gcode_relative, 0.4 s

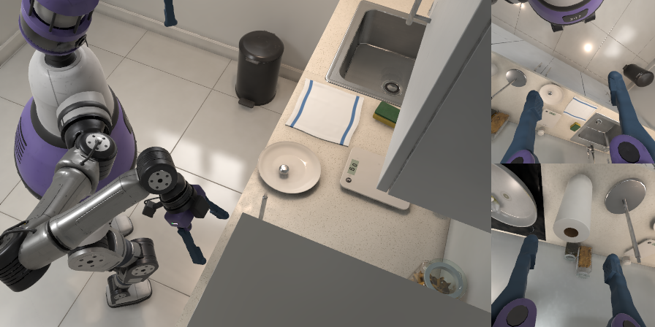R 234 -584 1228, 38 -38 -85, 71 71 0, 100. L 305 -47 1399, 0 0 -100, 0 100 0, 100. Camera 68 -1007 2153, 27 51 -82, 92 -38 7

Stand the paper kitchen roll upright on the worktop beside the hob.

M2
